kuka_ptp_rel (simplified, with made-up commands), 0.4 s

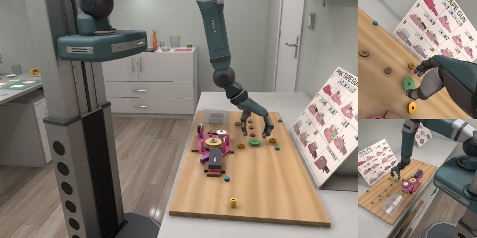R joints -13 68 101 -26 0, 589 137 61, 0 0 -100, 97 23 0, 49, tips 15 15 124, 24 78 125, 6 79 125. Torso joints 836. Base. Camera 771 -843 493, -41 84 -36, 90 43 -3

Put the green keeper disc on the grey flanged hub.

PTP_REL {A1 0.11, A2 3.06, A3 -2.38, A4 -0.65, A5 0.30}
GRIP(49.0)
